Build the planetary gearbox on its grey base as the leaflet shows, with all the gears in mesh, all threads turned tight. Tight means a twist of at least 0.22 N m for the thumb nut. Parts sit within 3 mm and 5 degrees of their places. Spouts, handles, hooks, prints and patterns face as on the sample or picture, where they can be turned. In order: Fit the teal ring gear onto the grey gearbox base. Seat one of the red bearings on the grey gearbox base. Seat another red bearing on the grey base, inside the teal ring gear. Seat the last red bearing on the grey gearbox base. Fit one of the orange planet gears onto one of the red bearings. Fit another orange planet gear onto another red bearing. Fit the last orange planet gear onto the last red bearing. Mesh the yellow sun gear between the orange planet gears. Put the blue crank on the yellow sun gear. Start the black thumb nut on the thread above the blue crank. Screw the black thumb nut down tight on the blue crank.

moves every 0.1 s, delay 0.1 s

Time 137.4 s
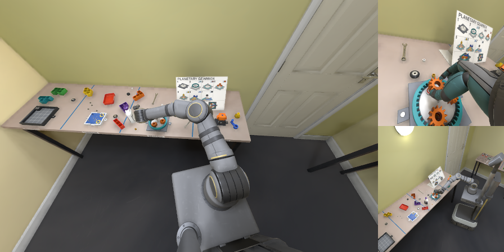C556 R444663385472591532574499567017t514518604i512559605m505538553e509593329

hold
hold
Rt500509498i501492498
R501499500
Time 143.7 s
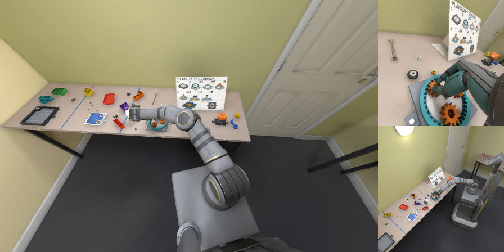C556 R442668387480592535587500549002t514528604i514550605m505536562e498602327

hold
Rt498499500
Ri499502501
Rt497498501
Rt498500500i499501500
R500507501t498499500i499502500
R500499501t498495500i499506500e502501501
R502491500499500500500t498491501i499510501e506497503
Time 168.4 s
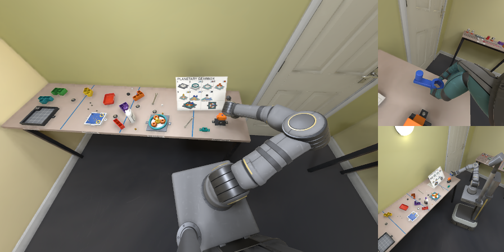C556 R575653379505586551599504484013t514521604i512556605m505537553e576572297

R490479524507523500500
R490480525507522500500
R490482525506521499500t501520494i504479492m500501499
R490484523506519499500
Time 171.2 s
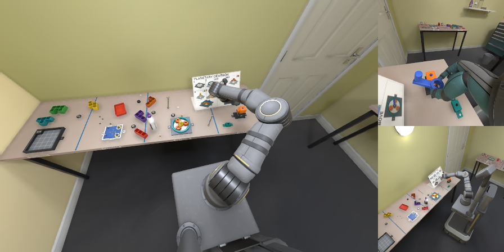C556 R570642392528579554584507447014t514520604i514556605m505538552e566578314

B510575467
B511575466
B511575466
B511575466
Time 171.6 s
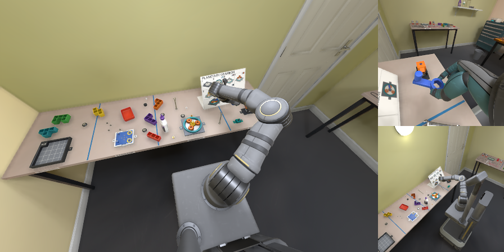C556 R570642392528579554584507447014t514520604i514556605m505538552e569578315

B510574467
Rt504521494 B510572468
B509570469
B509568469
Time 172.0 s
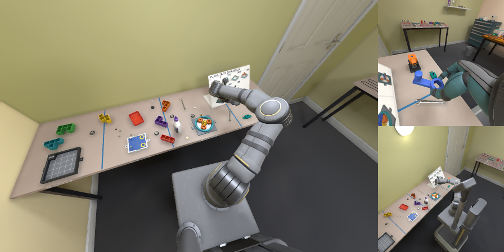C556 R570642392528579554584507447014t515520604i514556605m505538552e566578314

B509565470
B509561472
B508557475
B507553477
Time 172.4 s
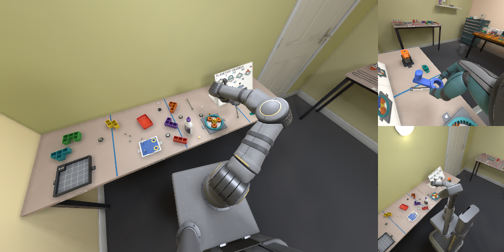C556 R570642392528579554584507447014t515520604i514556605m505538552e568578314

B506549478
B505544480
B504538483
B504532486
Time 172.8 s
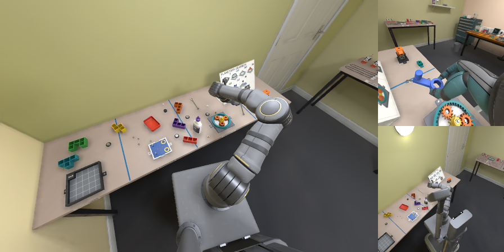C556 R570642392528579554584507447014t515520604i514556605m505538552e566578314

B504526488
B503520491
B501514494
B500508496
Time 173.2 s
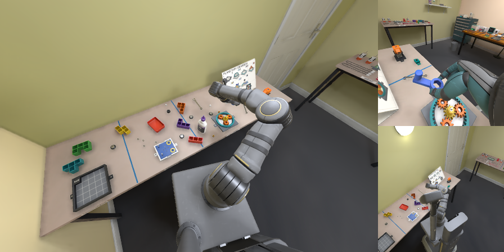C556 R570642392528579554584507446014t515520604i514556605m505538552e566578314

hold
hold
hold
hold
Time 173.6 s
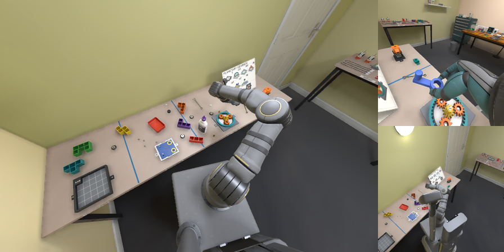C556 R570643392528579554584507447014t515520604i514556605m505538552e566578314

hold
R498497498499502500500
R495495496498505501500
R489495491496510502500
R484498486494515503500
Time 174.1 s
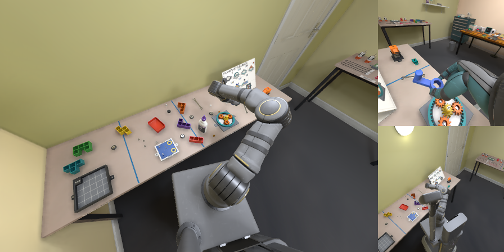C556 R569641391530580552582507443014t515520604i514556605m505538552e565578314

R480505481493519504500
R478511479492521504500
R479517479492522505500e484510516
R481521482492522506500e482509516
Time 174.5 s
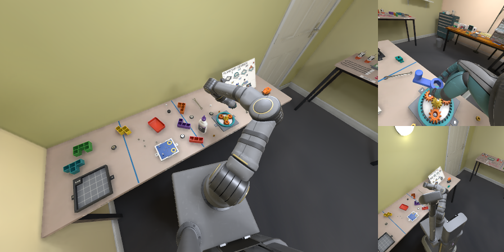C556 R562644384536585538567505426014t515520604i514556605m505538552e561580319

R484524486493522506500e482510515
R488525490494520506500e483512515
R493523493496516505500e487512512
R496518496497512504500e491510508
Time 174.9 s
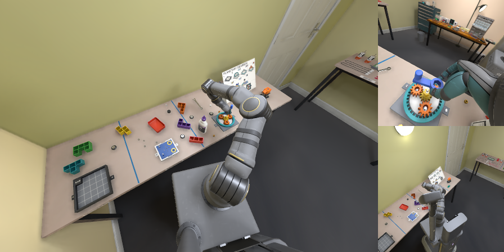C556 R558652380537590524549503413014t515520604i514556605m505538552e556583323

R499511498e494505505
Re497503503
hold
R500500500
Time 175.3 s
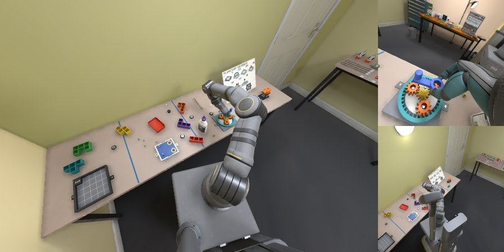C556 R557655379536591520542503409014t515520604i514556605m505538552e554585325

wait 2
R505501505499498500500
R510504509497495500500
R513507511496493500500t501521493
R512509511496492500500
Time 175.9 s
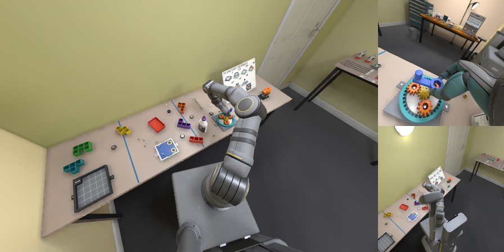C556 R559656381536592519545501411014t515520604i514556605m505538552e554587326

R508511508
R505513504
R502515501
R501514500
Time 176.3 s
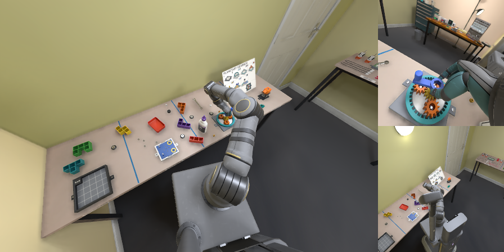C556 R562660383534592519550499413014t514520604i514556605m505538552e553590327

R500510500
hold
R500503500
hold
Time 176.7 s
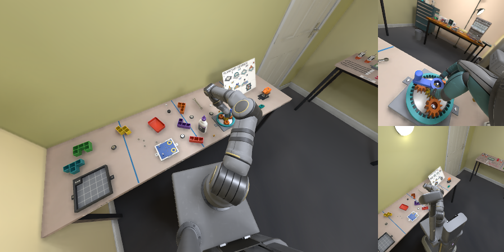C556 R562662383535592519550499413014t514520604i514556605m505538552e553591328

hold
R500499500
R501497499
R501496499
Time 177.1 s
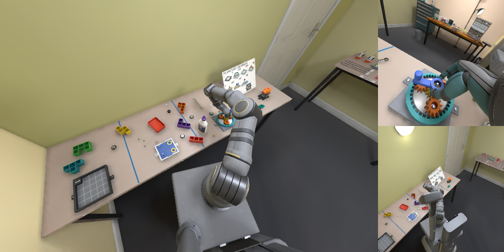C556 R562662383535592519550499413014t514520604i514556605m505538552e553591328

R501497499
R500500500
R500502500
R500504500
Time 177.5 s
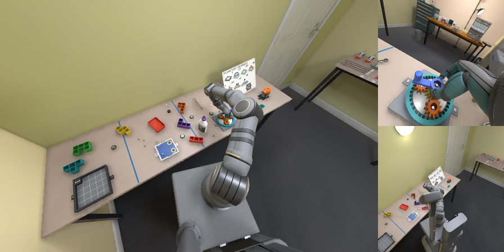C556 R562662383534592519550499413014t514520604i514556605m505538552e553590327

R500504500
hold
hold
hold
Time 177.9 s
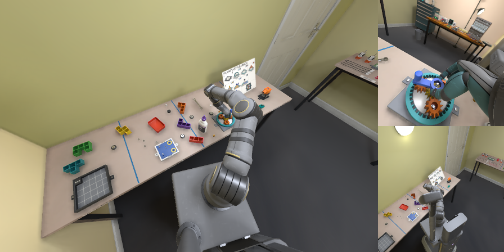C556 R562663383534592519550499413014t514520604i514556605m505538552e553591327

hold
R500502500500499500500
R500505500t503521494
R500507500
R500508500500499500500
